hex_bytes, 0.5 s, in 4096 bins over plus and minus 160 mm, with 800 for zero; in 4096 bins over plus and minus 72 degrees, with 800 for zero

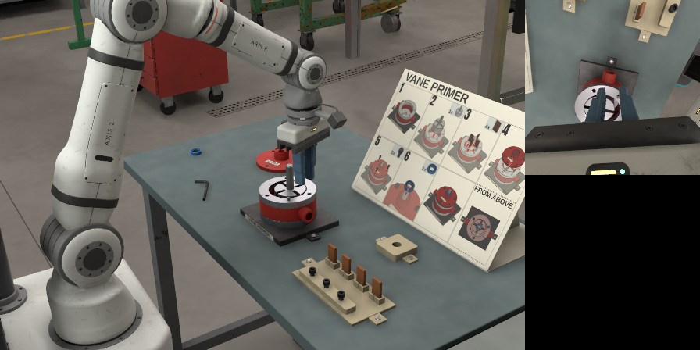R 57 642 1269, 0 100 -1, -66 -1 -75, 20. Camera 1632, -2 45 89, 100 4 0

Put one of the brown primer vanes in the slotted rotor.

C94A47A3E8027FB98BD27
